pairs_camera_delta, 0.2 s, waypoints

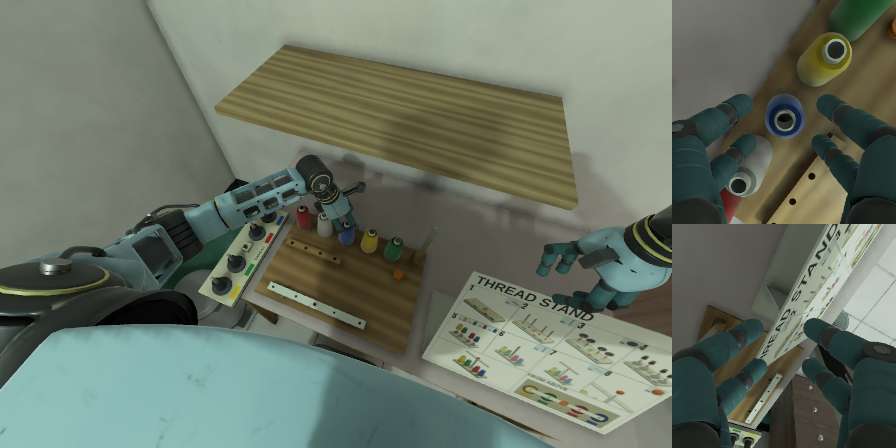R 380 98 404, 0 53 85, 11 84 -53, 29, tips 19 -23 131, 19 23 131, -19 23 131, -19 -23 131. L 33 -15 714, 37 42 83, 22 83 -52, 48, tips 19 32 131, 19 -32 131, -19 -31 131, -19 32 131. Base. Head 18 58. Camera 730, 0 -53 -85

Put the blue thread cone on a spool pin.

R: position x=+0 y=+0 z=+0 grip=+1 thumb thumb_x=+0 thumb_y=+0 thumb_z=+0 index index_x=+0 index_y=+0 index_z=+0 middle middle_x=+0 middle_y=+0 middle_z=+0 ring ring_x=+0 ring_y=+0 ring_z=+0 | L: position x=+0 y=+20 z=+31 rotation rx=+0.0 ry=+0.0 rz=-0.1 grip=+1 thumb thumb_x=+0 thumb_y=+0 thumb_z=+0 index index_x=+0 index_y=+0 index_z=+0 middle middle_x=+0 middle_y=+0 middle_z=+0 ring ring_x=+0 ring_y=+0 ring_z=+0 | base forward=+0 left=+0 turn_left=+0.0 | head pan=-0.2 tilt=+0.0
